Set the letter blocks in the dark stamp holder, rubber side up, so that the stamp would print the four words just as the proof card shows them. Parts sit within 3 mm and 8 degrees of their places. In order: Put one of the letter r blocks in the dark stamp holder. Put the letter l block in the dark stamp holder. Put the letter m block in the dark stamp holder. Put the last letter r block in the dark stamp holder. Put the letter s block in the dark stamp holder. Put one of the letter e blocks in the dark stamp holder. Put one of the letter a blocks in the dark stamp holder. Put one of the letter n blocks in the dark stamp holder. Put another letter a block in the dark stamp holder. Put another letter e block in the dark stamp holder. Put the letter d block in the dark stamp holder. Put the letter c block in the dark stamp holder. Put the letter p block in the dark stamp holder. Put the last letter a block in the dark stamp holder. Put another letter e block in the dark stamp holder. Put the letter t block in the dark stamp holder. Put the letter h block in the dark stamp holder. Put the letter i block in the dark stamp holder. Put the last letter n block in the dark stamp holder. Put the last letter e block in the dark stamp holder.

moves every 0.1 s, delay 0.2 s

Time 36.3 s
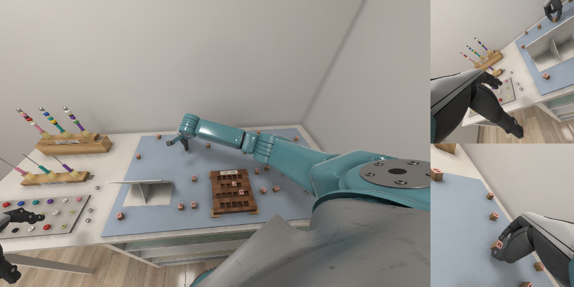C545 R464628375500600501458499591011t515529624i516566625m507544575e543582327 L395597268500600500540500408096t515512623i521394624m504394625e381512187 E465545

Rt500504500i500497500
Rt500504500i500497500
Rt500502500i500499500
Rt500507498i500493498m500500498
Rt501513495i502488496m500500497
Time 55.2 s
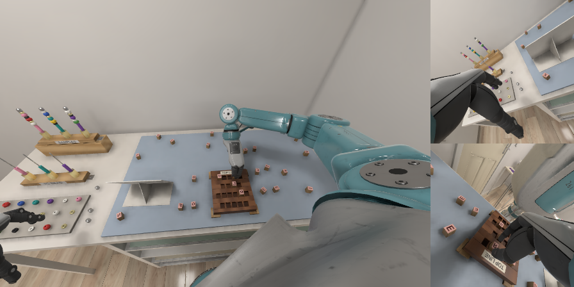C545 R519619333502600498505498400011t515528624i515566626m506543572e577567329 L395597268500600500540500408096t515512623i521394624m504394625e381512187 E465545

R479498515499533497500m500500501
R476500517499538496500
R474501518499540496500
R474500519498541497500
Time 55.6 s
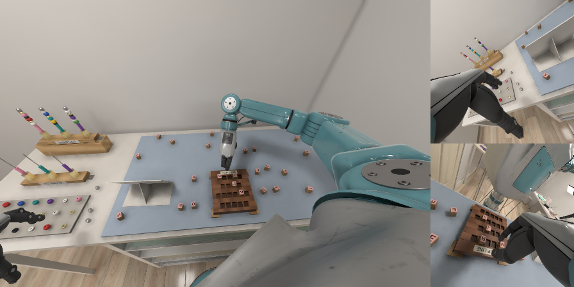C545 R512614338505600496464498407011t515528624i515566626m506543574e576566330 L395597268500600500540500408096t515512623i521394624m504394625e381512187 E465545

R475500519497542497500e504498499
R475501519497542497500
R475501520497541498500
R475501519497541499500
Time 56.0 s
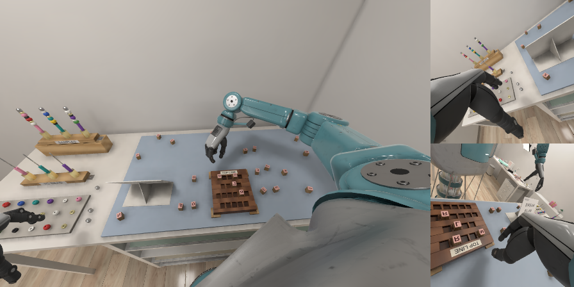C545 R501614346506599488416499445011t515528624i515566626m506543574e575566330 L395597268500600500540500408096t515512623i521394624m504394625e381512187 E465545

R475501519497542499500
R476500518497542500500
R476500518497541501500
R476501518496541502500
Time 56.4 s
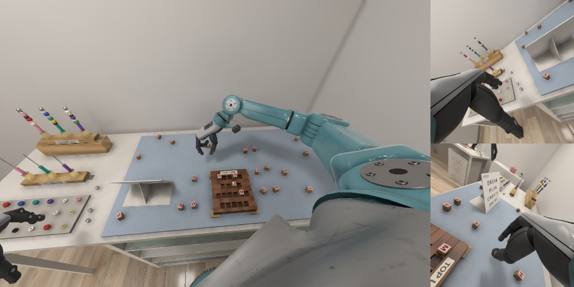C545 R490615354499598481400500504011t515528624i515566626m506543574e576567330 L395597268500600500540500408096t515512623i521394624m504394625e381512187 E465545

R475501517497541502500
R476501517497542502500
R475500517498542503500
R475500517499542504500
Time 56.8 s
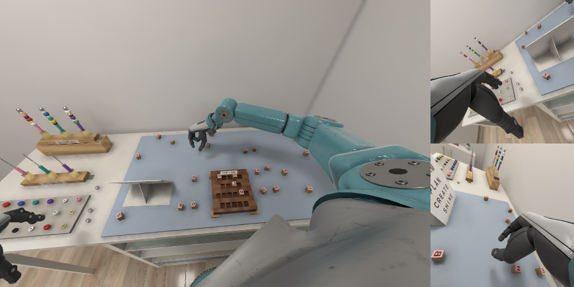C545 R479615362485597480421500561011t515528624i515566626m506543574e574568330 L395597268500600500540500408096t515512623i521394624m504394625e381512187 E465545

R475500517499542504500e465516500
R476501517499542504500e458515499
R475500516500542503500e450514496
R474500516501542503500e443511493
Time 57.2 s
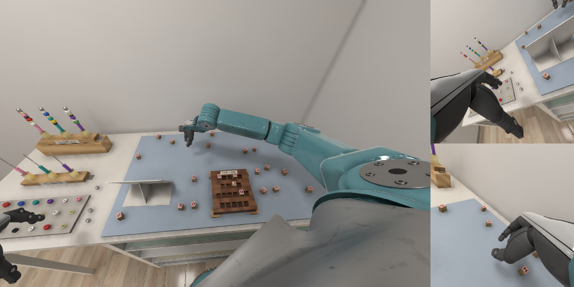C545 R467615370469595490472501596011t515528624i515566626m506543574e562575330 L395597268500600500540500408096t515512623i521394624m504394625e381512187 E465545

R475501515502540503500e441506491
R477502513502536503500e442501489
R481505511502531502500e448497487
R486507508502524501500e458495488
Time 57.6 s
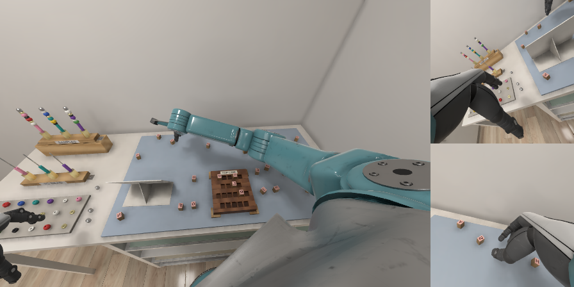C545 R456615378464593511531501595011t515528624i515566626m506543574e539579328 L395597268499600500540500408096t515512623i521394624m504394625e381512187 E465545

R491508505502515501500e472496490
R495508502501508500500e484498493
R498505501501504500500
R499503500
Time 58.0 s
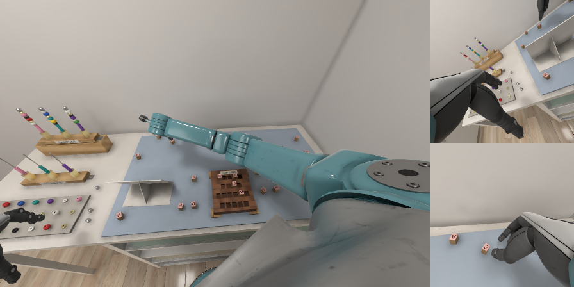C545 R451618381467592523559501581011t515528624i515566626m506543574e521578323 L395597268500600500540500408096t515512623i521394624m504394625e382512187 E465545

hold
R500501500
hold
hold
hold
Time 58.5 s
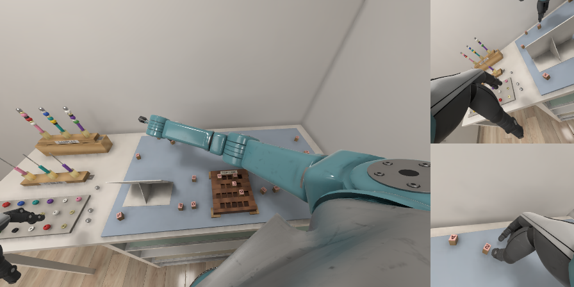C545 R451619381468591525561500580011t515528624i515566626m506543574e519577322 L395596268500600500540500408096t515512623i521394624m504394625e381512187 E465545

R496506504t500497500i500503499
R492513508
R491516508i500502500
R492517506
R494514504
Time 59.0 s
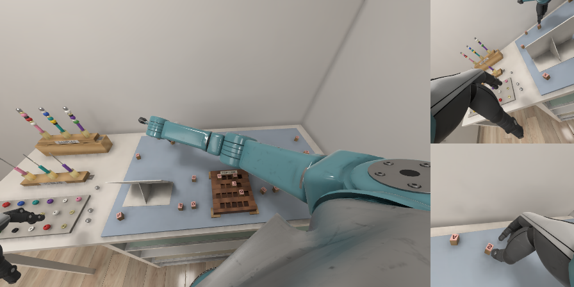C545 R449622383468591524561500580014t515526624i516567625m506543574e516577320 L395596268500600500540500408096t515512623i521394624m504394625e381512187 E465545

R496510503
hold
hold
hold
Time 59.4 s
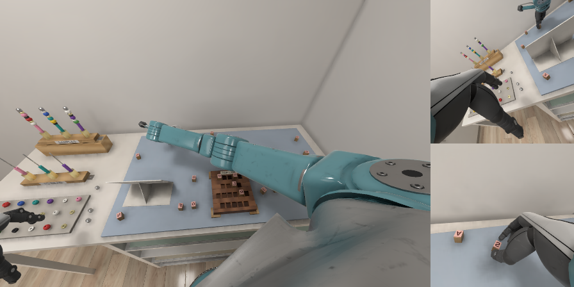C545 R446628385468592524560500580015t515526624i516568625m506543574e510575318 L395596268500600500540500408096t515512623i521394624m504394625e381512187 E465545

R501501500
hold
R500500500
Rt500505500i499495500
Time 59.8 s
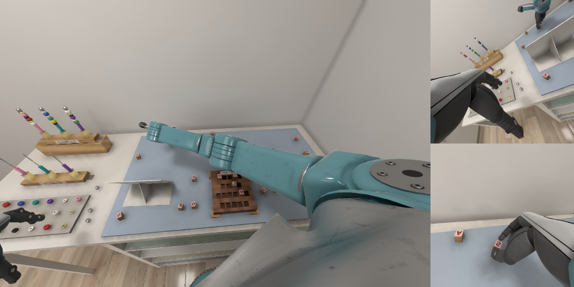C545 R446628385468591525560500580015t515525624i516568625m506543574e510575317 L395596268500600500540500408096t515512623i521394624m504394625e381512187 E465545

hold
Ri500495500
Rt500504500i501494500
Ri501494500
Rt500503500i501494500
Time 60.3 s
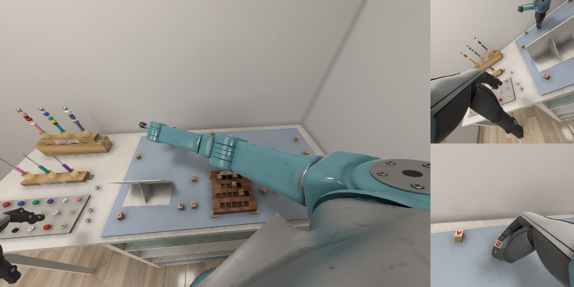C545 R446628385468591525560500580009t515530624i515564626m506543574e510575317 L395596268500600500540500408096t515512623i521394624m504394625e381512187 E465545

Rt501504499i501495498
Rt501510497i501490496m500500497
Rt502516495i502486494
Rm500500497
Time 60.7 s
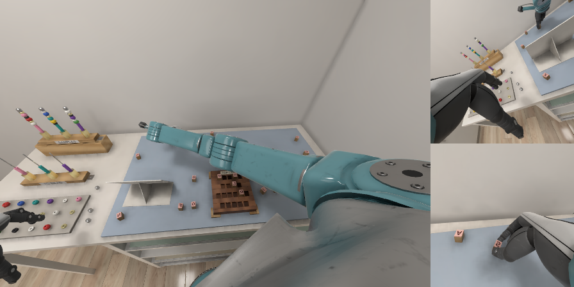C545 R446628385468591525560500580006t515531625i516560626m506543574e510575317 L395596268500600500540500408096t515512623i521394624m504394625e381512187 E465545

R500496500t501516495i502485495m500500497
R500489500m500500497
R502487499500498500500m500500497
R505493495500493500500
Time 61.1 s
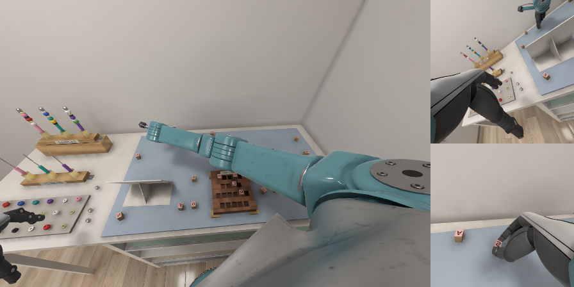C545 R446628385468591525560500580005t515532624i516559625m506544571e510575318 L395597268500600500540500408096t515512623i521394624m504394625e381512187 E465545

R511498491499486500500m500500497
R517499486499478500500e553517514
R522498481500471501500e564514515
R525498477500466501500m500500497e568508512
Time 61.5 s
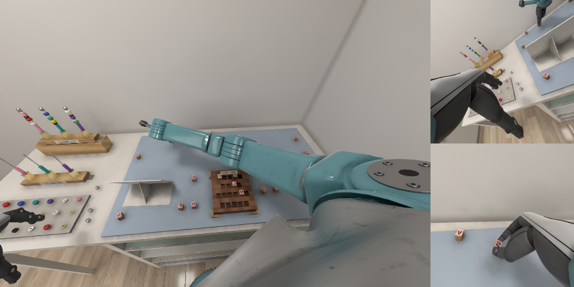C545 R448624383465592521551500586005t515532624i516559625m506544567e519579321 L395597268500600500540500408096t515512623i521394624m504394625e382512187 E465545

R526498476500464500500e566501509
R526498476500464500500e561493507
R525498476499464500500m500501499
R525497476499464500500
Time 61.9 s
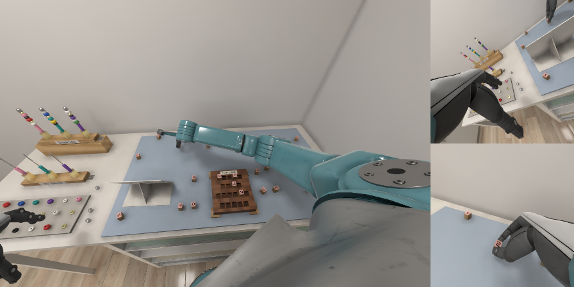C545 R458623373459591503507500600005t515532624i516559625m506544564e547582326 L395597268500600500540500408096t515512623i521394624m504394625e381512187 E465545

R525497476499463501500
R525497476499463501500
R525494477499464500500
R524490477500464500500
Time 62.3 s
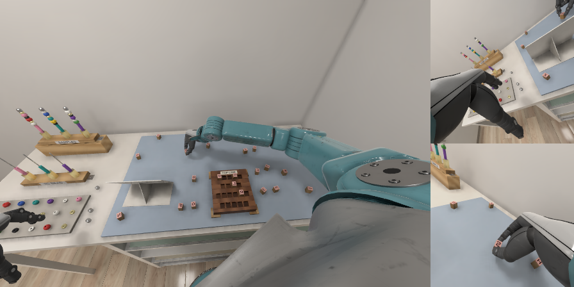C545 R470622362464592482454500589005t515532624i516559625m506545563e569576328 L395597268500600500540500408096t515512623i521394624m504394625e381512187 E465545

R523488478500464501500
R523487477499464501500
R523490476499464501500
R523495476499464501500
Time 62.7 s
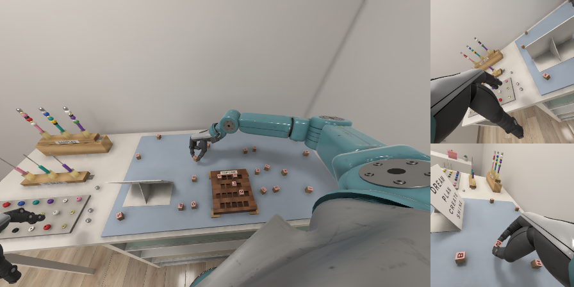C545 R481619351479592466415500553005t515532624i516559625m506545563e579567329 L395597268500600500540500408096t515512623i521394624m504394625e381512187 E465545

R523498476499464500500
R522500475499464500500
R522500474499464500500
R523500474500464500500
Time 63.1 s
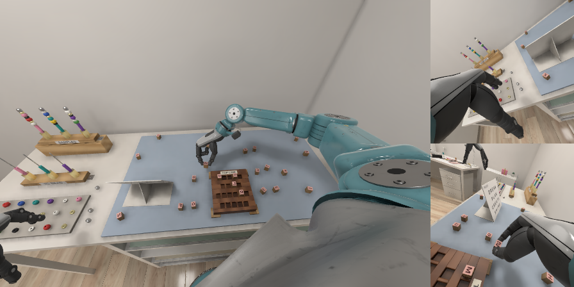C545 R492616339499591460400500502005t515532624i516559625m506545563e580566328 L395597268500600500540500408096t515512623i521394624m504394625e381512187 E465545

R523499474500463500500e490499505
R523499474499463500500
R523500474499464500500
R523500473500464500500
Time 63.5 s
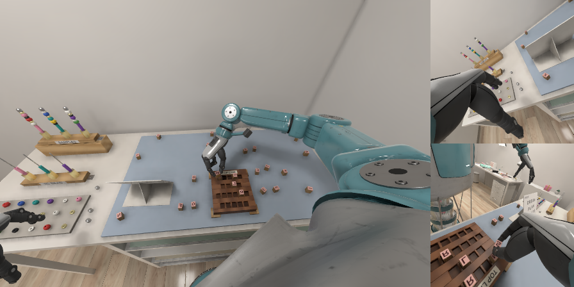C545 R503616328519592465413499450005t515532624i516559625m506545563e577566330 L395597268500600500540500408096t515512623i521394624m504394625e381512187 E465545

R523500473500464499500
R524500472500464499500
R523500474500466500500
R521500476500469500500
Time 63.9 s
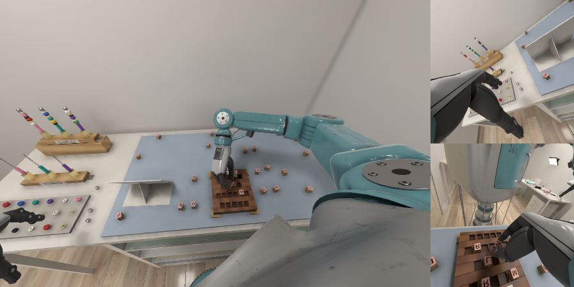C545 R514616317535592480451499413005t515532624i516559625m506545563e574567330 L395596268500600500540500408096t515512623i521394624m504394625e381512187 E465545

R518500480500474499500e495498502
R514500485500481499500e495493504
R509501490499487500500e497494504
R505504494499493500500
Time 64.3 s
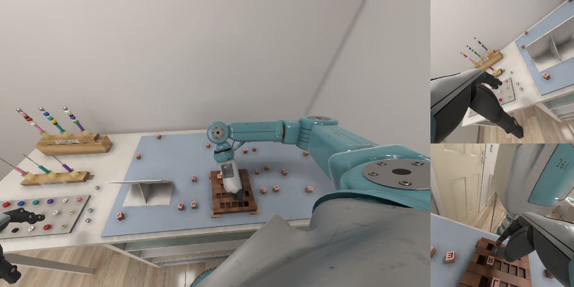C545 R524616307540592498496500400005t515532624i516559625m506545563e572568331 L395597268500600500540500408096t515512623i521394624m504394625e381512187 E465545

R502505498500497500500
hold
R500501499
hold
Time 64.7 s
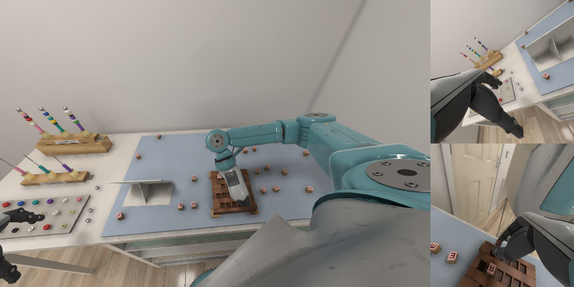C545 R526617304540592503509500400005t515532624i516559625m506545563e571567331 L395596268500600500540500408096t515512623i521394624m504394625e381512187 E465545

Rt503516495
hold
hold
R501504501500502500500
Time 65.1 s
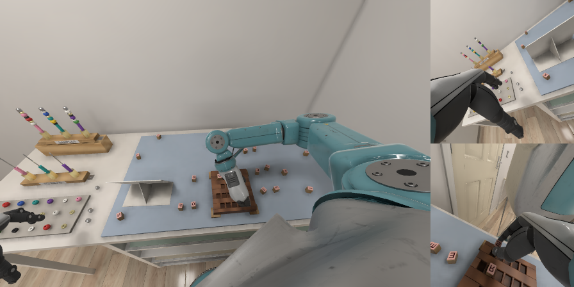C545 R526618304540592503509500400005t515532624i516559625m506545563e571567331 L395596268500600500540500408096t515512623i521394624m504394625e381512187 E465545

R502508501501504501500
R501509501
R500509501
R500509500
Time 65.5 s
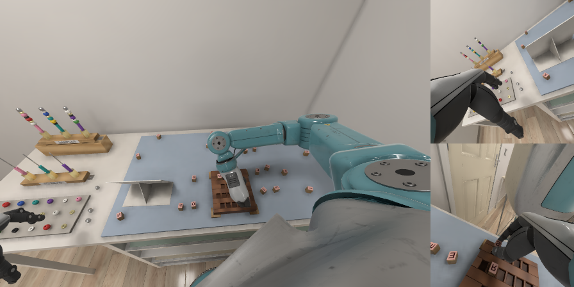C545 R527620304539592502506500400005t516532624i516559625m506545563e572568331 L395596268500600500540500408096t515512623i521394624m504394625e381512187 E465545

R500508500
R500507500
R500506500
R500504500
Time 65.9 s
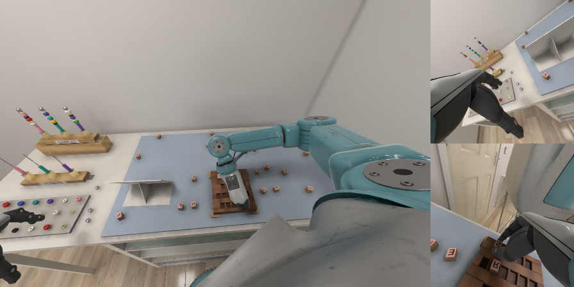C545 R527624304539592502506500400005t516532624i516559625m506545563e572569330 L395596268500600500540500408096t515512623i521394624m504394625e381512187 E465545

hold
hold
Rt501512496i502489496
Rt500504499i500496499
Rt500499500i500501500
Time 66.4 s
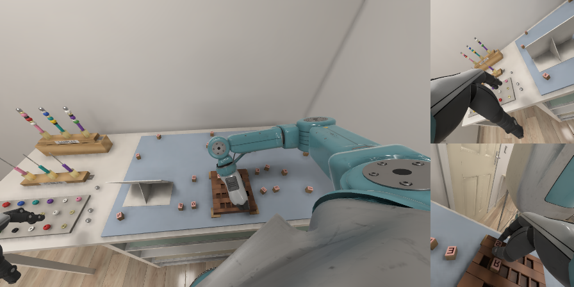C545 R527625304539592503506500400005t516532624i516559625m506545563e572570330 L395596268500600500540500408096t515512623i521394624m504394625e381512187 E465545

Rt500499500i500501500
Rt500498500i500502500
Rt500498500i499502500
Rt500497500i499503500
Rt500498500i500504500m500500502
Rt501500500
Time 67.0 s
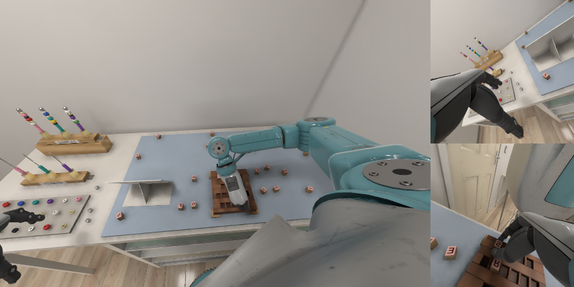C545 R527625304539592503506500400009t516529624i515562626m506545563e572570330 L395596268500600500540500408096t515512623i521394624m504394625e381512187 E465545

Rt500501500
R500499500m500500502
R500492500m500498504
R500484501500501500500m500499503
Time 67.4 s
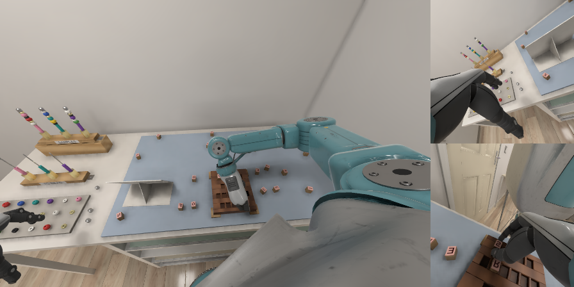C545 R527625304539592503506500400012t516528624i515566626m506545565e572570330 L395596268500600500540500408096t515512623i521394624m504394625e381512187 E465545

R497477509500505501500m500498504
R494474519500509503500t500499500m500499504
R491483532500516505500
R488493544501522507500m500500502
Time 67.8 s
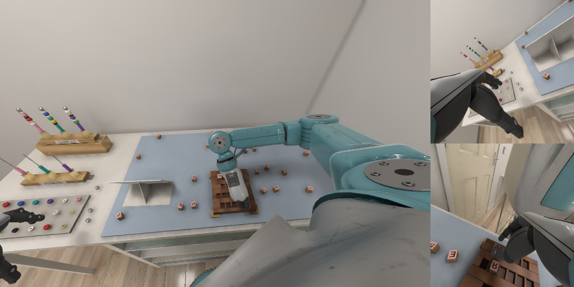C545 R526619306539592501502501400011t516528624i515566626m507543569e573567331 L395596268500600500540500408096t515512623i521394624m504394625e381512187 E465545

R485499553502526508500m500500502
R483500559503528509500m500501502
R483500561504530509500e501493502
R483500560506530509500
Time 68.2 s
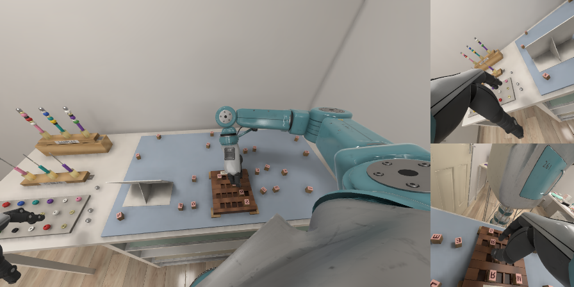C545 R521614323528596492472500404012t516528624i515566626m507542572e577562331 L395596268500600500540500408096t515512623i521394624m504394625e381512187 E465545

R483500560507530508500m500501501
R482500560508530507500
R481500560508530506500
R481500559509530506500
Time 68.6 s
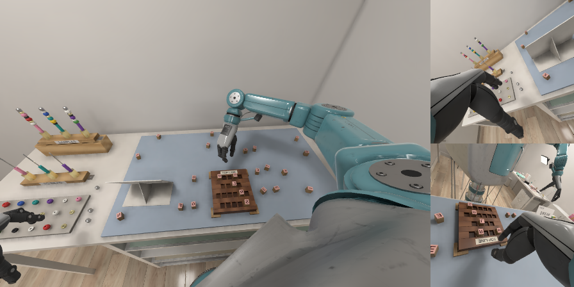C545 R513614349512599489433500426012t516528624i515566626m507543574e576561332 L395596268500600500540500408096t515512623i521394624m504394625e381512187 E465545

R481501558510530505500e486497505
R482501558510530503500
R482500554510528502500
R483501548509525501500
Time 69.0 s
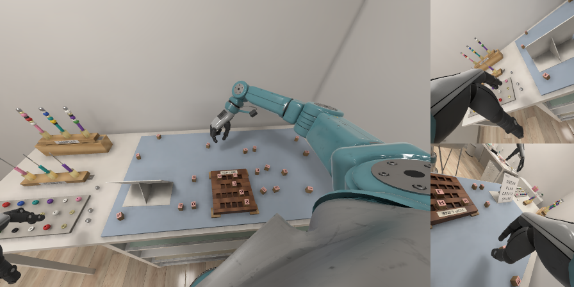C545 R504614375500600499407500463012t516528624i515566626m507544574e570561334 L395597268500600500540500408096t515512623i521394624m504394625e381512187 E465545

R486504537508519501500
R490507526506514500500
R493508516504509500500
R496506509502504500500
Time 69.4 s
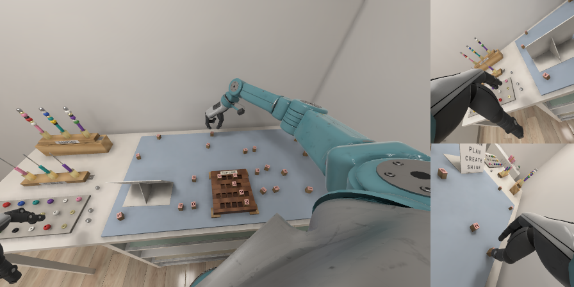C545 R498615396500599510400500498012t516528624i515566626m507544574e561560336 L395597268500600500540500408096t515512623i521394624m504394625e381512187 E465545

R498504503
R499502501
R499502500501500500500
hold
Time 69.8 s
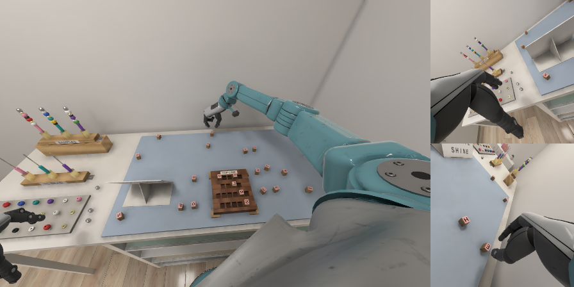C545 R496617401501599513400500507012t516528624i515566626m507544574e557561336 L395597268500600500540500408096t515512623i521394624m504394625e381512187 E465545

hold
hold
R499507498t500498500i500502500
R498515496
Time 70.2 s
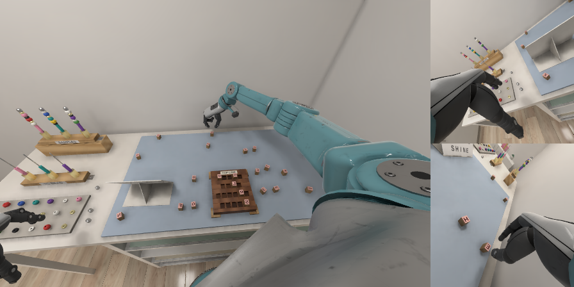C545 R496618401501599514400500507012t516528624i515566626m507544574e557561336 L395597268500600500540500408096t515512623i521394624m504394625e381512187 E465545

R498519497
R499519500500500499500
R500517501
R500512501
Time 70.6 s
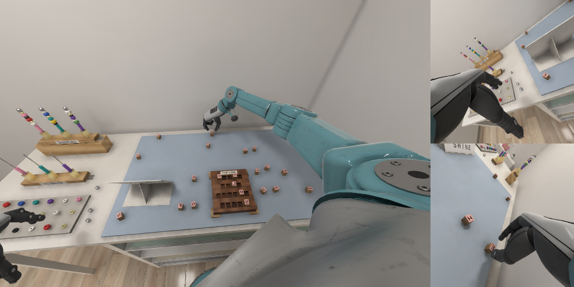C545 R495623400501599514400500507015t515526624i515568626m507544574e556564336 L395597268500600500540500408096t515512623i521394624m504394625e381512187 E465545

R500506501
hold
R500500500
hold
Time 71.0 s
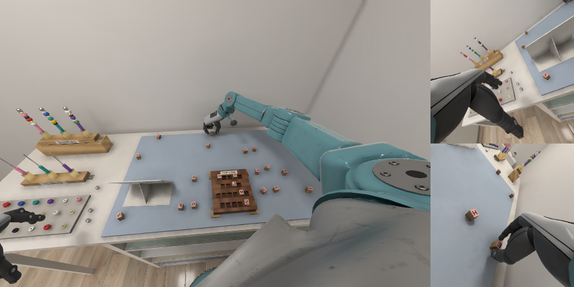C545 R495628401502599514400501507015t515526624i515568626m507544574e553566335 L395597268500600500540500408096t515512623i521394624m504394625e381512187 E465545

Rt500503500i500496500
Rt500505500i500494500
Ri500494500
Rt499504500i500494500
Rt500504500i501494500
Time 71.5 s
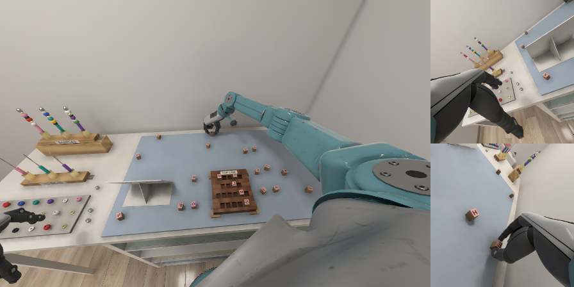C545 R495628401502599514400501507010t515529624i515564626m507544574e553566335 L395597268500600500540500408096t515512623i521394624m504394625e381512187 E465545

Rt500499500i500497500
Rt501505498i501493497m500500499
Rt501512496i502488495m500500497
R500499500t502517495i503485494
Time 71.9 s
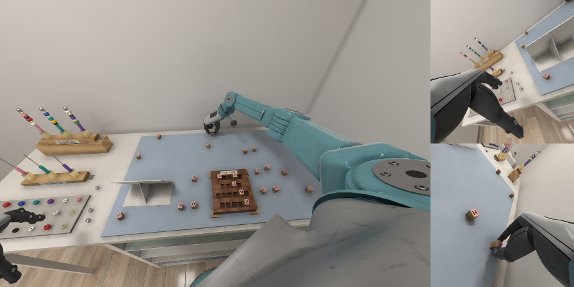C545 R495628401502599514400501507007t515530625i516560626m507544574e553566335 L395597268500600500540500408096t515512623i521394624m504394625e381512187 E465545

R500493500i502486495m500500497
R500484499m500500497
R501477495500503500500m500500497
R504472489500506500500m500500497e533487500
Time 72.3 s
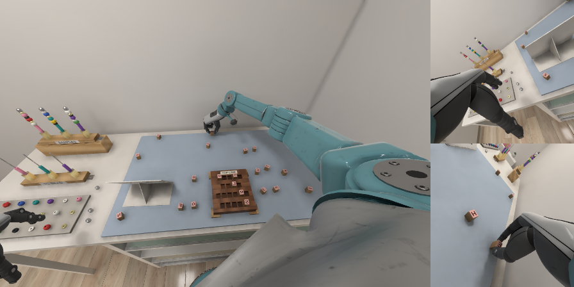C545 R495626401502599514400501507005t515531624i516559625m507544571e553565335 L395597268500600500540500408096t515512623i521394624m504394625e381512187 E465545

R507471479500510501500
R509474470499514501500m500500497
R509485466499515500500
R508495466499515500500m500500497
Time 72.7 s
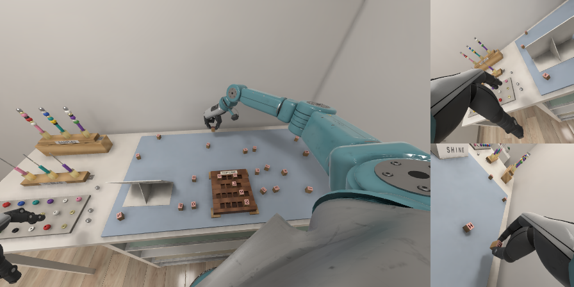C545 R498614394503599514402500519005t515531624i516559625m507544568e567560335 L395597268500600500540500408096t515512623i521394624m504394625e381512187 E465545

R505499473499512501500
R503500482499508501500m500501497
R502500491499504501500
hold
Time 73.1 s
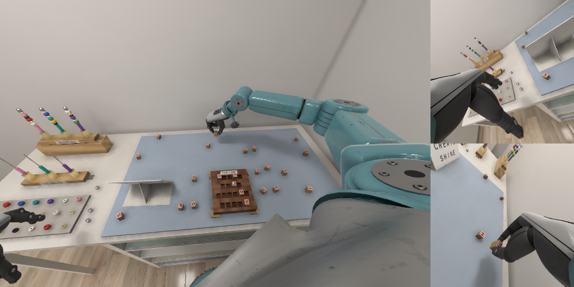C545 R501612382505599513407500537005t515531624i516559625m507544564e581557331 L395597268500600500540500408096t515512623i521394624m504394625e381512187 E465545

hold
hold
B499502495
B497509482
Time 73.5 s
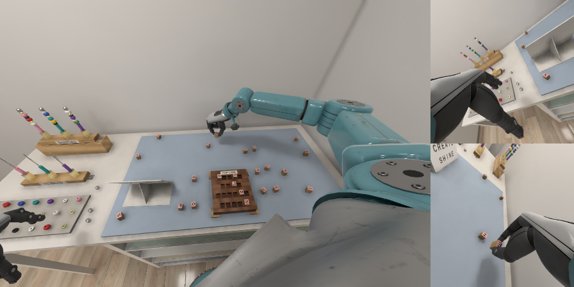C545 R501612380505599512408500539006t515531624i516559625m507545563e583556330 L395597268500600500540500408096t515512623i521394624m504394625e381512187 E465545

B495517465
B493524450
B492529442
B492529441
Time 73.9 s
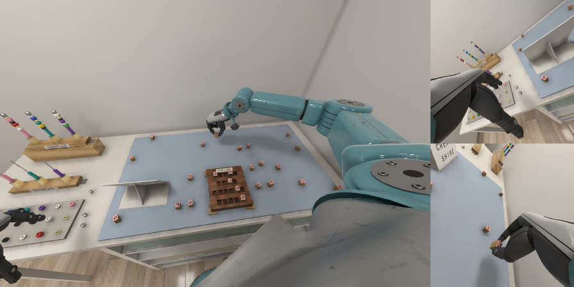C545 R501612380505599512408500539006t515531624i516559625m507545563e582556333 L395597268500600500540500408096t515512623i521394624m504394625e383512185 E465545

B493526448
B495519460
R500501501 B497511477
hold
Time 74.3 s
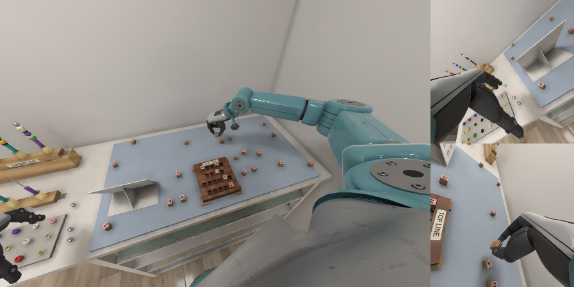C545 R501612380505599513408499539006t515531624i516559625m507545563e582556332 L395597269500600500540500408096t515512623i521394624m504394625e383512186 E465545

hold
hold
hold
hold
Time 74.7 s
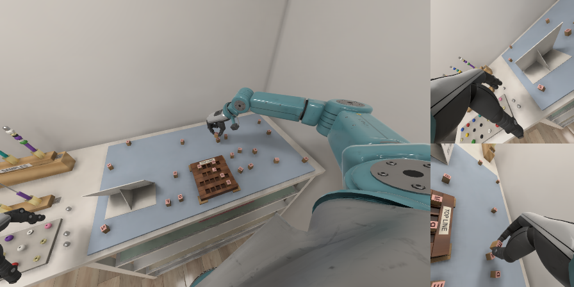C545 R501612380505599512408500539006t515531624i516559625m507545563e583556330 L395597268500600500540500408096t515512623i521394624m504394625e381512187 E465545

R498501494500504500500
R496502486500510500500
R494504475500516499500
R491505466500522499500
